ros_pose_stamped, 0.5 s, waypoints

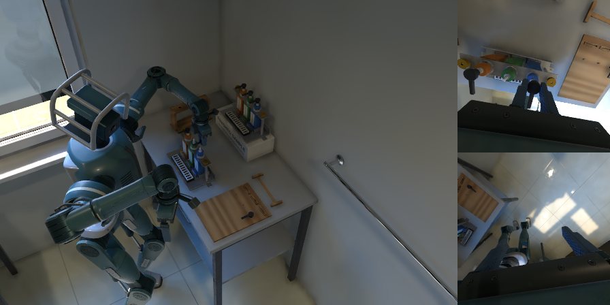R 362 -317 518, 0 0 -100, 0 -100 0, 110. L 349 344 220, 1 1 -100, 58 -81 0, 24. Base. Camera 612 -1075 1640, -7 69 -72, 99 11 1
right_pose: {position: {x: 0.3616, y: -0.3166, z: 0.5177}, orientation: {x: -1.000, y: 0.000, z: 0.000, w: 0.000}}
right_gripper: {position: 0.1100}
left_pose: {position: {x: 0.3494, y: 0.3437, z: 0.2195}, orientation: {x: -0.952, y: -0.305, z: -0.006, w: 0.002}}
left_gripper: {position: 0.0238}
base: {forward: 0.0000, left: 0.0000, turn_left: 0.000}

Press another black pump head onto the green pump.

right_pose: {position: {x: 0.3616, y: -0.3166, z: 0.5176}, orientation: {x: -1.000, y: 0.000, z: 0.000, w: 0.000}}
left_pose: {position: {x: 0.2990, y: 0.3876, z: 0.2164}, orientation: {x: -0.951, y: -0.308, z: -0.002, w: 0.004}}
left_gripper: {position: 0.0139}
base: {forward: 0.0001, left: -0.0003, turn_left: 0.000}
